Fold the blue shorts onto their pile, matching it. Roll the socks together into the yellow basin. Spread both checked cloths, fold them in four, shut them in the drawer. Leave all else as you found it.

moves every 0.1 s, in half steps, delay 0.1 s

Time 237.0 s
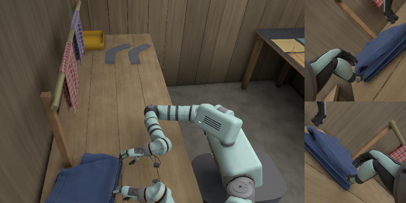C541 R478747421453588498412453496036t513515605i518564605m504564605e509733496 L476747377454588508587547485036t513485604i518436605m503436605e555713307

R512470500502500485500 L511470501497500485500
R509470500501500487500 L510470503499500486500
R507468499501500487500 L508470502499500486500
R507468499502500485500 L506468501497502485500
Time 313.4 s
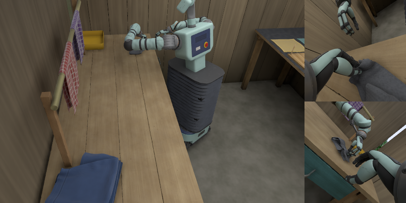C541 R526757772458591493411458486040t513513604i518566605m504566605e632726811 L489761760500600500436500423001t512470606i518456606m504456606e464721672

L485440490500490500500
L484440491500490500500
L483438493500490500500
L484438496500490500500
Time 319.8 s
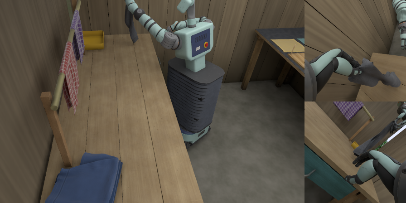C541 R526757772458591493411458486040t513513604i518566605m504566605e632726811 L460682776500600500460500408001t511470606i518457606m504456606e483674703

L497512480500520500500
L500512479500520500500
L500514479500518500500
L499516477500516500500e486522492
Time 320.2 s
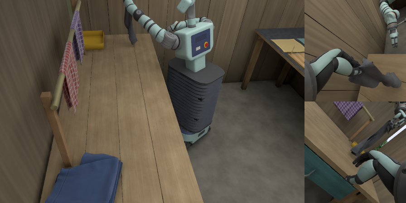C541 R526757772458591493411458486040t513513604i518566605m504566605e632726811 L459685772500600500447500415001t511470606i518457606m504456606e481676702

L500522475500514500500e476536482
L501530473500514500500
L500532470500512500500
L501536469500512500500
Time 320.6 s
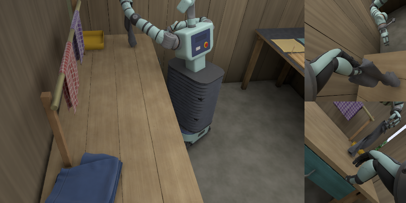C541 R526757772458591493411458486040t513513604i518566605m504566605e632726811 L459691767500600500439500421001t512470606i518457606m504456606e474684696

L501536469500510500500
L501534469500506500500
L500532468
L499532470498496499500
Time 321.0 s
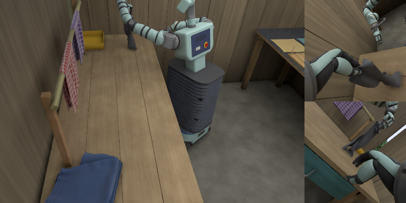C541 R526757772458591493411458486040t513513604i518566605m504566605e632726811 L458699760499600500435500424001t512470606i518457606m504456606e468692688

L500530470498494499500
L501530469501492498500
L500530468501492498500
L500530468500494500500
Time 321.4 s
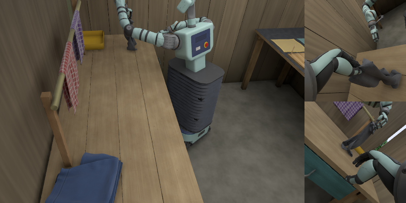C541 R526757772458591493411458486040t513513604i518566605m504566605e632726811 L458706754500600500440500420001t512470606i518457606m504456606e464698678

L500528468498494499500
L497528469498492499500
L498528467500494500500
L501528466500494500500
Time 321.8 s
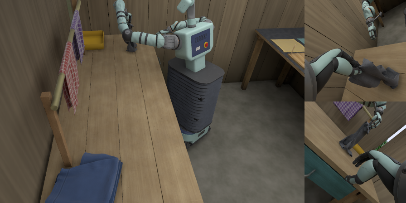C541 R526757772458591493411458486040t513513604i518566605m504566605e632726811 L457712747499600500444500417001t512470606i518457606m504456606e462703669

L500528468500492500500
L498526467500492500500
L499526465498494499500
L498526467498494499500
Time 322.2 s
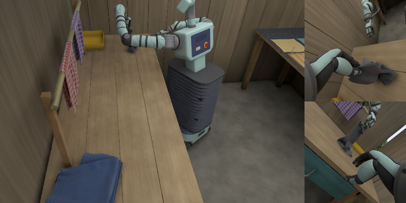C541 R526757772458591493411458486040t513513604i518566605m504566605e632726811 L457718740499600500448500414001t512470606i518457606m504456606e461706659

L499520472500496500500
L500514479500496500500
hold
L502500496
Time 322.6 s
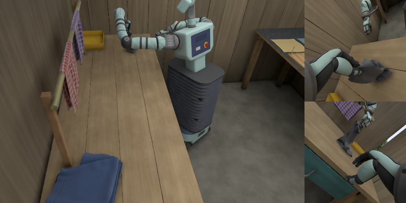C541 R526757772458591493411458486040t513513604i518566605m504566605e632726811 L456722735499600500451499413001t511470606i518457606m504456606e462708653

hold
L501500498
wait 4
L501504489
L501512478500498500500
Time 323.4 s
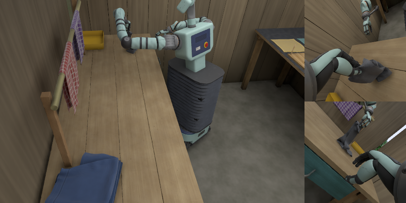C541 R526757772458591493411458486040t513513604i518566605m504566605e632726811 L456722735500600500451499413001t511470606i518457606m504456606e462708652

L499520465500496500500
L496524457500494500500
L496526454500494500500
L496526454500494500500
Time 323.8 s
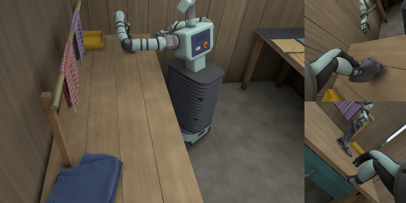C541 R526757772458591493411458486040t513513604i518566605m504566605e632726811 L455727727500600500454500411001t511470606i518457606m504456606e463709642

L496526454500494500500
L494526453500494500500
L494526453500494500500
L494526453500494500500
